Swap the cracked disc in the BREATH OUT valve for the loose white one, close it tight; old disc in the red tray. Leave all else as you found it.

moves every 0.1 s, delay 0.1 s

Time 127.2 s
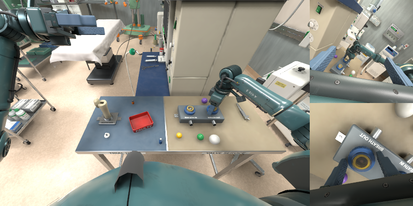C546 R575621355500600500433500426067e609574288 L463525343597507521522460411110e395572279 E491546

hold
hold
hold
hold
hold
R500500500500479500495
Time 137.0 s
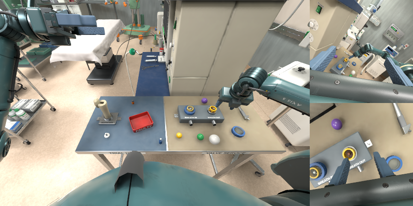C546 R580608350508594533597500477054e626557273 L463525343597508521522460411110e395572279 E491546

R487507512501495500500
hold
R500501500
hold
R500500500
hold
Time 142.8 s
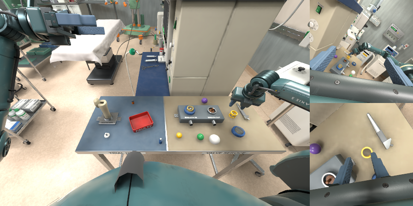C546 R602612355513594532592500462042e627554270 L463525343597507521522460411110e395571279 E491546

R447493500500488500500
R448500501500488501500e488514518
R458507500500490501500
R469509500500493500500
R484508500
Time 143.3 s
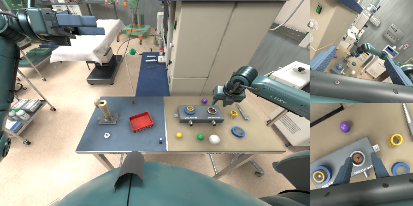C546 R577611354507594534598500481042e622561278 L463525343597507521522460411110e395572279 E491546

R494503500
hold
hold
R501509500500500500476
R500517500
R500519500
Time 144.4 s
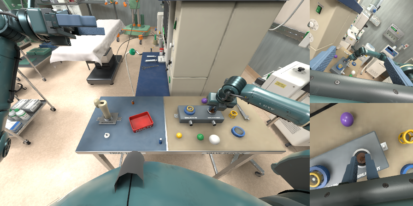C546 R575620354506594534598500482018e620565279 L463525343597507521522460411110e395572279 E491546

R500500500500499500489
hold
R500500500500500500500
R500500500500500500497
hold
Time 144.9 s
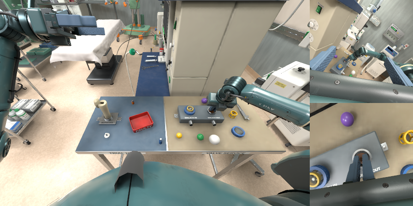C546 R575620354506594534598500483007e620565279 L463525343597507521522460411110e395572279 E491546

hold
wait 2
R500490500
R498481500
R485473498500497500500
R469473497499492500500
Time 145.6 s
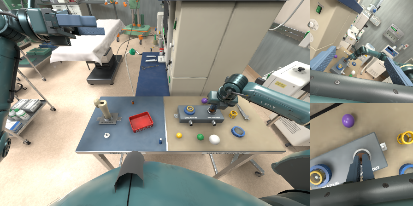C546 R574616354506594534599500483007e620564279 L463525343597507521522460411110e395572279 E491546

R453480495499488501500
R446491493498487501500
R443497492499486500500
R442499493499485500500
R441500492499485500500
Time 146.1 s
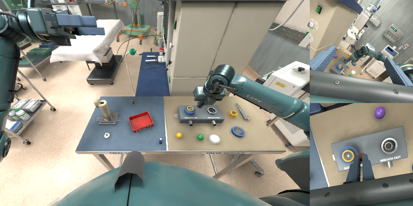C546 R552608351499595533600500503007e611569289 L463525343597507521522460411110e395572279 E491546

R441500492500485501500
R442500492500485501500
R443500492500485501500
R442500492501485501500
R442500493501486501500
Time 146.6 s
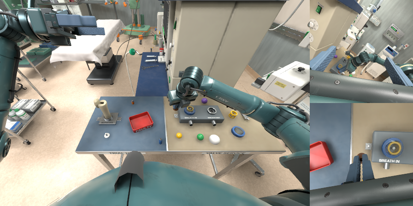C546 R521608347490595531595501530007e593575302 L463525343597508521522460411110e395572279 E491546

R442500492501486501500
R443502492502485501500
R444508492502486501500
R448515493502487501500
R464523495501491500500
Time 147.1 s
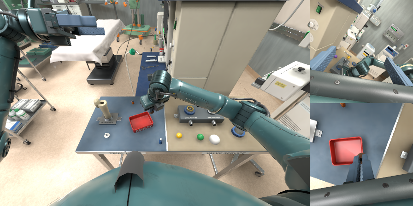C546 R491609342481594529585500553007e572578309 L463525343597507521522460411110e395572279 E491546

R482526497501495500500
R494519499
R499507499500499501500
hold
hold
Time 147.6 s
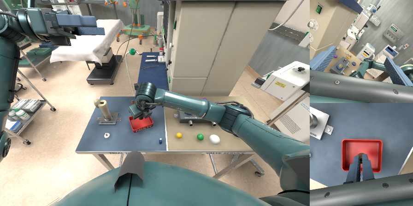C546 R481618341478593529579500561007e564581309 L463525343597507521522460411110e395572279 E491546

R500509500
R500518500
R500521500
R500517500
R500514500
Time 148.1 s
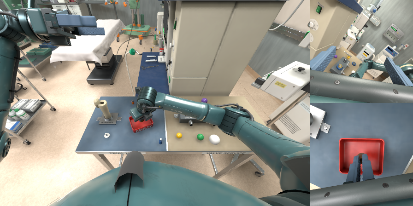C546 R481624341478593528579500561007e565583308 L463525343597507521522460411110e395572279 E491546

R500511500
R500506500
R500504500500500500511
hold
hold
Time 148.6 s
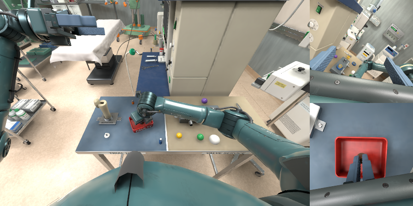C546 R481629341478593528579500561007e565585306 L463525343597507521522460411110e395572279 E491546

hold
hold
hold
R499484499500500500524
R494470497500499500500
R478468489501495501500
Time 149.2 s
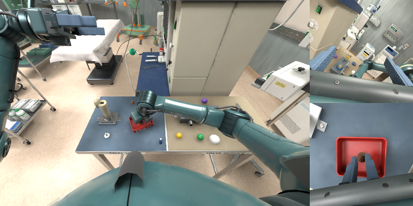C546 R481625341478593529579500561018e565584307 L463525343597507521522460411110e395572279 E491546

R462478480501491501500
R452488474500488500500
R450495474500488500500
R449500473501488501500
R451502474502488502500
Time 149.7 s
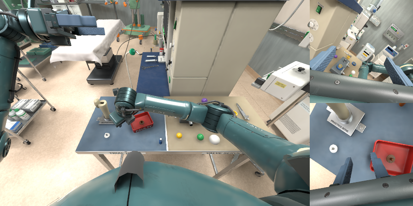C546 R460617330473593525568500574042e550581310 L463525343597507521522460411110e395572279 E491546

R460506478501490502500
R471509484501493501500
R485508492
R495502497500498501500
R500500500
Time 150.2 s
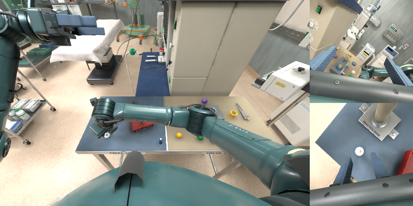C546 R444620321468592523557500582042e536581307 L463525343597507521522460411110e395572279 E491546

R501500500500500500500
hold
R500500500
R499502501500500500476
R494511501500499500500
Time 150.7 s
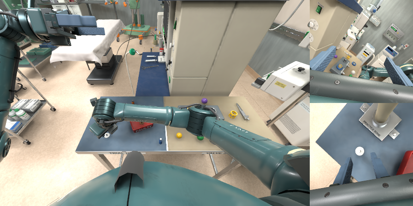C546 R444620321468592523557500582042e536581307 L463525343597507521522460411110e395572279 E491546

R489521500
R489523501
R493519503
R496512503
R498505502
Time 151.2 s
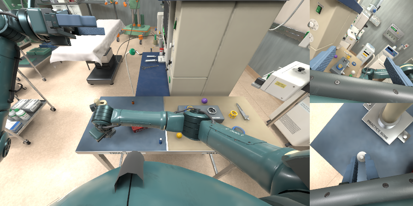C546 R440629322468592522556500583018e532583304 L463525343597507521522460411110e395572279 E491546

hold
R500500500
R500500500500500500489
hold
hold
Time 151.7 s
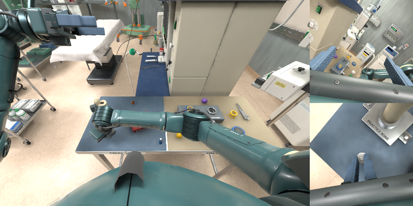C546 R440630322468592522556500583008e532583304 L463525343597507521522460411110e395572279 E491546

hold
hold
R500500500500500500497
hold
hold
R500484500
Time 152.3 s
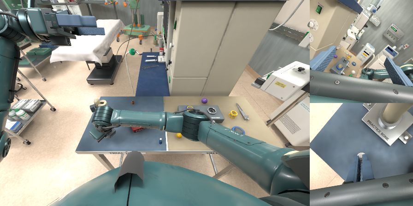C546 R440630322468592522556500583006e532583304 L463525343597507521522460411110e395572279 E491546

R502468501
R510456503500502500500
R520456505499505499500
R534464508498509499500
R545478511498511499500
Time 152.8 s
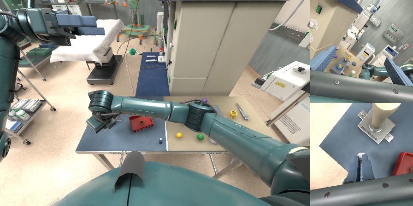C546 R445612323469592523560500580006e534578308 L463525343597507521522460411110e395572279 E491546

R553489513498513499500e540504506
R555497513498514498500e542507502
R555501513498514498500e542507499
R556501513498514498500
R556501513499513499500
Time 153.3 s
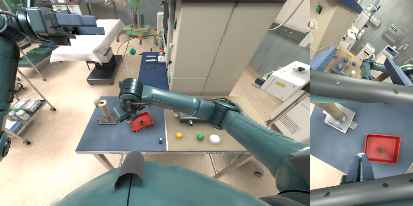C546 R473608330477593527577501564006e554579311 L463525343597507521522460411110e395572279 E491546

R555501512499513499500
R556501513499514498500
R556501513499514498500
R555501513500514499500
R555500513500513499500
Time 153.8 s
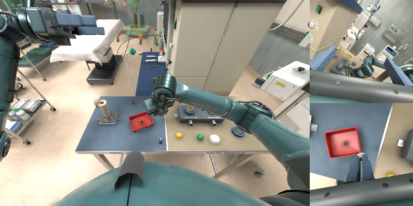C546 R502608337485594530590500543006e578579307 L463525343597507521522460411110e395572279 E491546

R555500512500513499500
R555501512501513499500
R556501513501514499500
R556500513501514500500
R555500513501514500500
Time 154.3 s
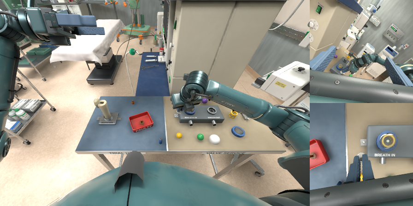C546 R531608344494594534598499520006e599575298 L463525343597507521522460411110e395572279 E491546

R555500513502514500500
R556500513502514499500
R556500512502513499500
R555503512502513500500
R552507511503513500500
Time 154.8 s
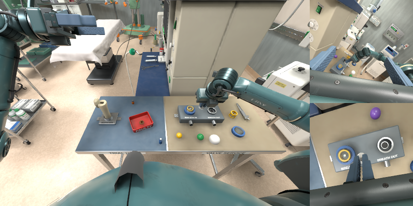C546 R560608351503593537600499495006e615567285 L463525343597507521522460411110e395572279 E491546

R541513509502510500500
R526517506501506500500
R512512503
R504505501501501500500
hold
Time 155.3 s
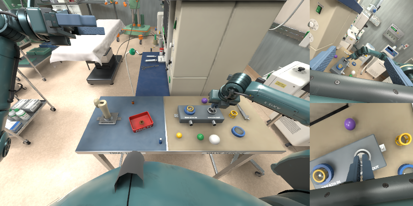C546 R575614354507592539598500483006e621563278 L463525343597507521522460411110e395572279 E491546

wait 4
R499499500
hold
hold
hold
R500506500
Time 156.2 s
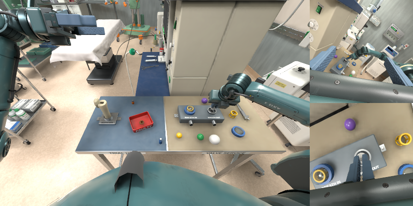C546 R575614354507592539598500482006e621563278 L463525343597507521522460411110e395572279 E491546

R500512499
R500514499
R500511500
R500508500
R500505500
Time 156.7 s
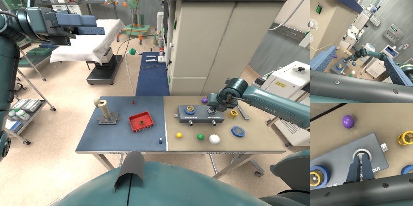C546 R575619354507592539598500482006e621565277 L463525343597507521522460411110e395572279 E491546

hold
hold
hold
R500502500500500500512
hold
hold
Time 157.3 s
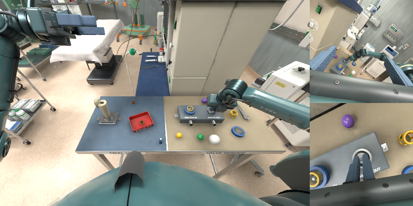C546 R575620354507592539598500482012e621565277 L463525343597507521522460411110e395572279 E491546

hold
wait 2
R500486500500500500536
R503475500499501500500
R519474498499505500500
R537483495498509501500
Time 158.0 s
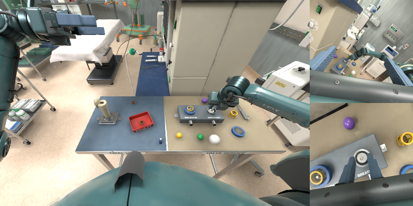C546 R575615354507592539598500482032e621564277 L463525343597507521522460411110e395572279 E491546

R547492493497511501500
R549499493497512501500
R547508493497511500500
R541516494498510500500
R528522495499507500500
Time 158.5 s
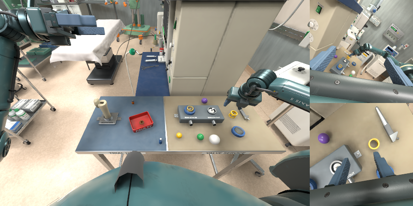C546 R597612351512594533593500464054e628553269 L463525343597507521522460411110e395572279 E491546

R513523497
R504515499
hold
hold
hold
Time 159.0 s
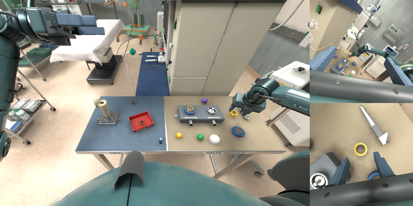C546 R605620350514594531591500458054e628553267 L463525343597507521522460411110e395572279 E491546

R502510506500500500491
R505520512
R505523511
R503519507
R501511503
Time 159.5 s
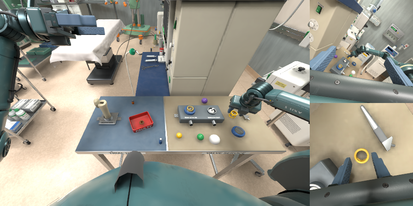C546 R606627354514594531591500458045e627558269 L463525343597508521522460411110e395572278 E491546

R500505502
hold
R500501500
R500500500500500500486
hold
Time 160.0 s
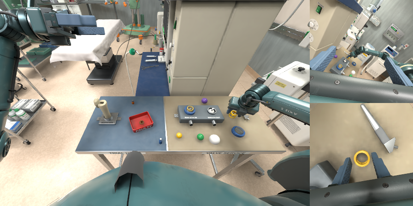C546 R606629355514594531591500458044e626560270 L463525343597507521522460411110e395572279 E491546

hold
R500500500500500500497
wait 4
R501500499
hold
hold
hold
R500486501
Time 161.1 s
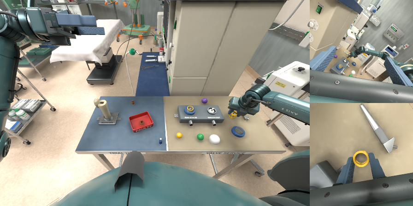C546 R607629355514594531591500458033e626559270 L463525343597507521522460411110e395572279 E491546

R498471501
R492459501500498500500
R482458500500496500500
R469467500500493500500
R457480500499491501500
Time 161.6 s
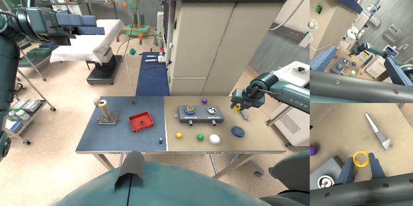C546 R603614355514594532592500461033e627555270 L463525343597507521522460411110e395572279 E491546

R449491501499489501500
R448499501500488500500
R456506500500490500500e488513517
R466510499500492500500
R481513499
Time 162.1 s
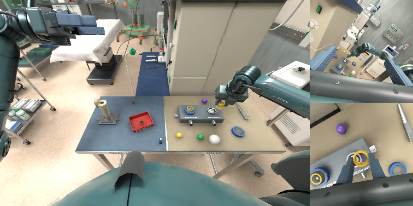C546 R580610354507594533598500478033e622561277 L463525343597507521522460411110e395572279 E491546

R493515499500498500500
R500510500
hold
hold
hold
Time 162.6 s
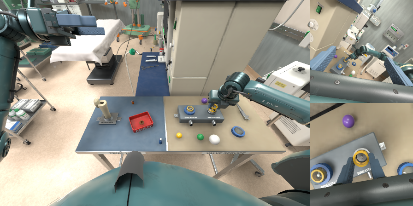C546 R575615354506594534598500483033e620564279 L463525343597507521522460411110e395572279 E491546

R500500500
R500502500
R500504500
R500506500
R500507500
R500508500
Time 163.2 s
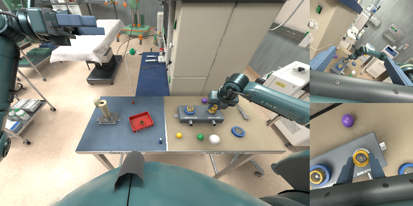C546 R575617354506594534598500483033e620565279 L463525343597507521522460411110e395572279 E491546

R500507499
R500505499
R500502500
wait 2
R500501500500500500512
hold
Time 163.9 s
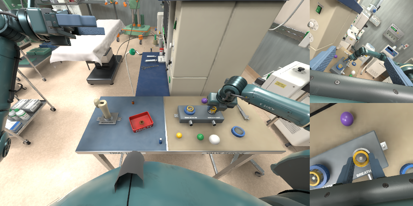C546 R575619354506594534598500483033e620565279 L463525343597507521522460411110e395572279 E491546

hold
hold
hold
hold
R501483499500501500521
R504469496500502500500
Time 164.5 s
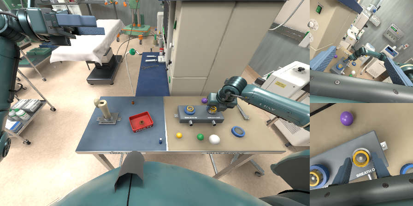C546 R575620354506594534598500483045e620565279 L463525343597507521522460411110e395572279 E491546

R517470481500506500500
R531483465500511500500
R539493456500514500500
R539499455500514500500
R538508456500514500500
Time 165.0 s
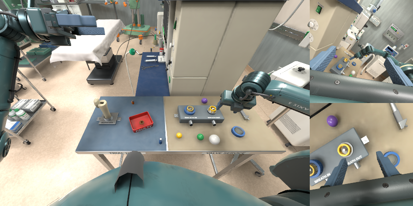C546 R585609342511594533595500469066e628551268 L463525343597507521522460411110e395572279 E491546

R534516460500513500500
R524524472500509500500
R512527485500504500500
R505520494
hold
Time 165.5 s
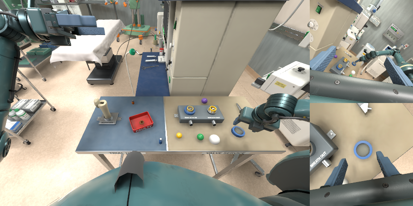C546 R599618325516594530588501452066e632533256 L463525343597507521522460411110e395572279 E491546

hold
hold
hold
hold
R503510507500500500485
R506520512
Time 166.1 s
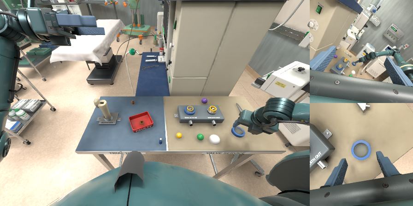C546 R600620324516594530588500452066e632534256 L463525343597507521522460411110e395572279 E491546

R506524511
R505519507
R503511503
R501505501
hold
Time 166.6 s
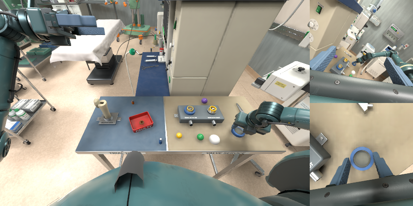C546 R602629329516594530588500452051e632541259 L463525343597507521522460411110e395572279 E491546

hold
hold
R500499500500500500485
hold
hold
hold
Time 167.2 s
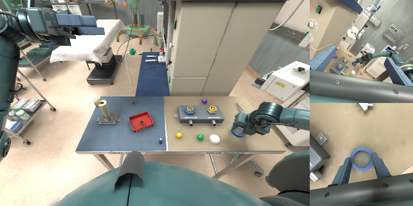C546 R602629329516594530588500452041e632542259 L463525343597507521522460411110e395572279 E491546

hold
hold
R500500500500500500496
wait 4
R499492499
R498483498
R498470499
R496461502500499500500
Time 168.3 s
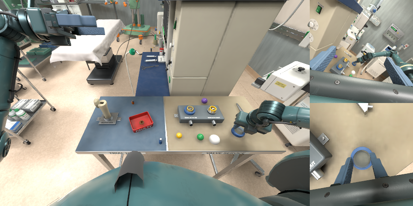C546 R602626329516594530588500452039e632539258 L463525343597507521522460411110e395572279 E491546

R489456511502496499500
R480459519505493499500
R470471528507490498500
R463484535509488498500
R460495537510486497500
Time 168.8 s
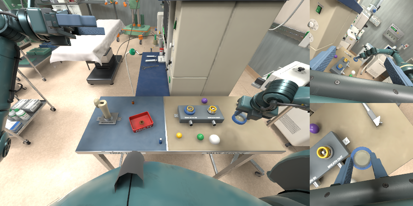C546 R594606335515592537592501461039e632538259 L463525343597507521522460411110e395572279 E491546

R461500535510487497500
R470503526507490497500
R479503518505493498500e491518516
R487504512504496498500
R491506509503497499500
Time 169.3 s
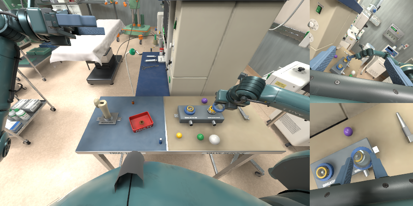C546 R577606350510585552598501480039e626557271 L463525343597507521522460411110e395572279 E491546

R494510505
R498512501501499500500
R500508500
hold
hold
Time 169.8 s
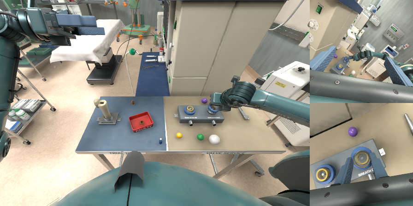C546 R575610353510583555598500483039e625560272 L463525343597507521522460411110e395572279 E491546

R499503499
R499506499
R500505500
R501502503499500500500
R501502504494500501500
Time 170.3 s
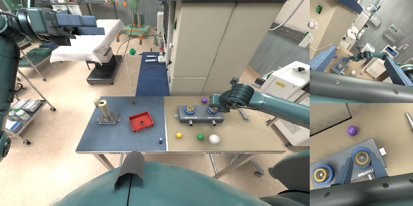C546 R574612353510583555598500483039e625561272 L463525343597507521522460411110e395572279 E491546

R500502504489500502500
R500503503486500503500
R500503502486500503500
R500503500489500502500
R499502499493500501500
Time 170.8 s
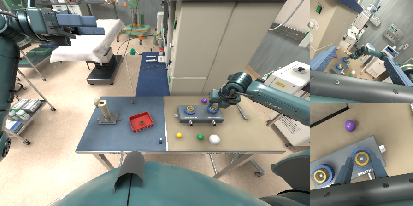C546 R575613355506592538598500483039e621563277 L463525343597507521522460411110e395572279 E491546

R500504499
R500505500
R500506500
R500505500
R500505500
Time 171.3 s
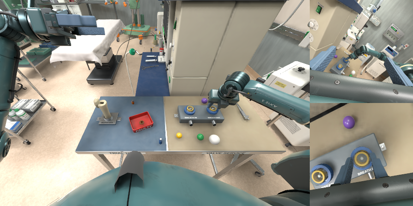C546 R575615355506594534598500482039e620565279 L463525343597507521522460411110e395572279 E491546

R500504500
hold
hold
R500502500499500500528
hold
hold
